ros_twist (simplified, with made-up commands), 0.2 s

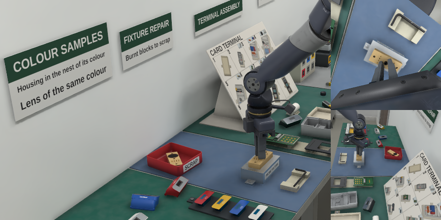R 475 -82 63, 0 0 -100, -59 81 0, 14. Base. Camera 107 1318 792, 40 -84 -37, -91 -40 -7

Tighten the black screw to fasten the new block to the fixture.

twist: {linear: {x: 0.001, y: 0.000, z: 0.002}, angular: {x: 0.02, y: 0.00, z: 1.96}}
gripper: {position: 0.024}
cmd_vel: {linear: {x: 0.000, y: 0.000}, angular: {z: 0.00}}
